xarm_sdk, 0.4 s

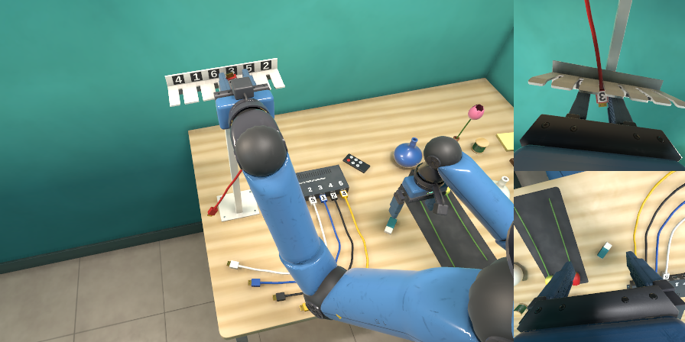R 461 2 882, 0 0 -100, 0 100 0, 94. L 599 425 1282, 98 1 -17, -1 100 0, 34. Base. Camera 24 498 1739, 60 -11 -79, -22 -98 -3
right.set_servo_cartesian([461.1, 1.5, 881.6, -180.0, 0.0, -180.0])
right.set_gripper_position(850)
left.set_servo_cartesian([599.3, 425.2, 1282.3, 179.5, 79.9, 179.8])
left.set_gripper_position(305)
base.move(0.0, 0.0, 0.0)

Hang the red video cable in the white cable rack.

right.set_servo_cartesian([461.1, 1.6, 881.6, -180.0, 0.0, -180.0])
left.set_servo_cartesian([585.5, 425.1, 1286.3, 179.3, 79.9, 179.6])
left.set_gripper_position(450)
base.move(0.1, 0.0, 0.0)
